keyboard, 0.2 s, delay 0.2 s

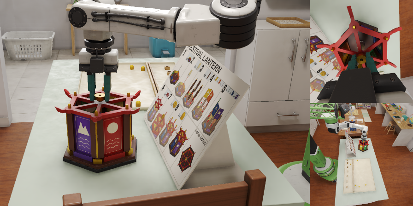R -137 385 947, -1 100 0, -100 -1 0, 29. Base. Camera 557, 1 39 92, 100 -2 0

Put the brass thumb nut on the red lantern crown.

> e22 x29
